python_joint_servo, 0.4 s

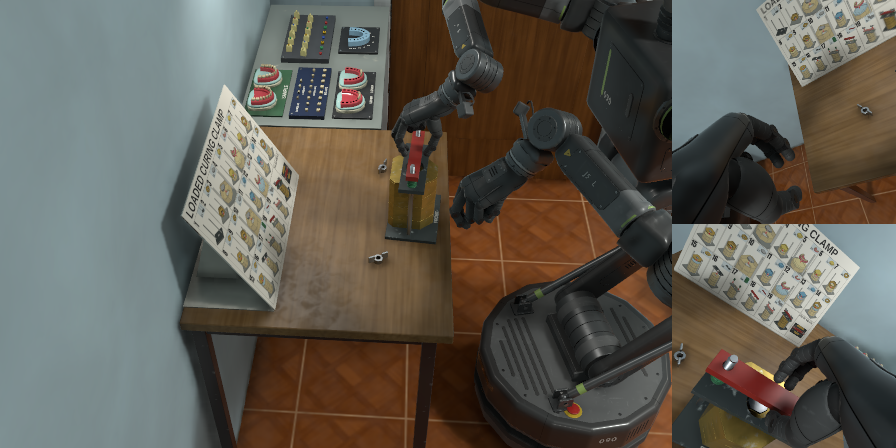R joints 105 25 -100 113 60 -90 108, 476 -57 195, 4 2 -100, 95 -31 3, 31, tips 15 25 124, 24 70 125, 6 70 125, -10 43 56, -22 42 51. L joints 91 61 -72 129 66 -89 65, 430 221 252, 0 0 -100, -100 -1 0, 28, tips 14 -26 124, 24 -68 126, 6 -68 125, -10 -41 66, -22 -39 59. Torso joints 282. Base. Camera 804 1169 1219, -9 -71 -70, -99 15 -3
right.servo_j([1.829, 0.430, -1.754, 1.966, 1.049, -1.578, 1.893])
right.gripper.move(0.031)
right.move_thumb(0.015, 0.025, 0.124)
right.move_index(0.024, 0.070, 0.125)
right.move_middle(0.006, 0.070, 0.125)
right.move_ring(-0.010, 0.043, 0.056)
right.move_little(-0.022, 0.042, 0.051)
left.servo_j([1.594, 1.068, -1.254, 2.250, 1.147, -1.547, 1.140])
left.gripper.move(0.028)
left.move_thumb(0.014, -0.026, 0.124)
left.move_index(0.024, -0.068, 0.126)
left.move_middle(0.006, -0.068, 0.125)
left.move_ring(-0.010, -0.041, 0.066)
left.move_little(-0.022, -0.039, 0.059)
torso.move(0.282)
base.move(0.000, 0.000, 0.000)

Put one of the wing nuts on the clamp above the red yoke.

right.servo_j([1.859, 0.443, -1.723, 1.969, 1.088, -1.597, 1.865])
right.gripper.move(0.033)
right.move_thumb(0.015, 0.023, 0.124)
right.move_middle(0.006, 0.071, 0.125)
right.move_ring(-0.010, 0.041, 0.063)
right.move_little(-0.022, 0.039, 0.055)
left.servo_j([1.551, 1.049, -1.269, 2.209, 1.127, -1.456, 1.041])
left.gripper.move(0.032)
left.move_thumb(0.015, -0.024, 0.124)
left.move_index(0.024, -0.070, 0.126)
left.move_middle(0.006, -0.070, 0.125)
left.move_little(-0.021, -0.039, 0.059)
